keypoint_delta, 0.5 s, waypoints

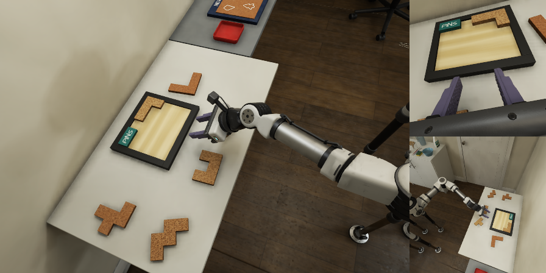R -88 708 451, -75 60 26, 33 1 94, 53. Base. Camera 1589, -8 86 50, 100 9 0

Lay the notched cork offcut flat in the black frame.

R593511414501502494496501495
